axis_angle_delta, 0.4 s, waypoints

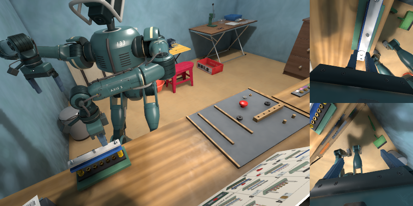R 329 -254 310, 0 0 -100, 0 -100 0, 110. L 518 23 172, 0 1 -100, -86 -51 0, 23. Base. Camera 887 313 623, -79 -13 -60, -7 99 -13

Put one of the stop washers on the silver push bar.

right position: 0.0 0.0 0.0; rotation: 0.73 0.65 0.21 0.1
left position: 4.4 -7.3 1.1; rotation: 0.31 -0.64 0.70 0.7; gripper: 1.4
base: 0.0 0.0 0.0
